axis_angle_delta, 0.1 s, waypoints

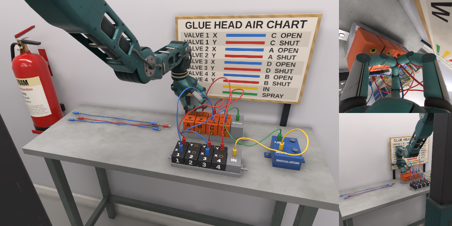R 599 -134 107, 16 -61 -77, 16 -76 63, 6, tips 0 -8 132, 11 7 136, -12 7 137. Base. Camera -189 -326 534, 80 35 -48, 37 -93 -5

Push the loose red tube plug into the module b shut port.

position: 0.0 0.2 -0.7; rotation: 0.66 -0.67 -0.33 0.4; gripper: 0.0; thumb: 0.0 0.1 0.1; index: -1.1 -0.6 -0.8; middle: 1.1 -0.6 -0.8
base: 0.0 0.0 0.0
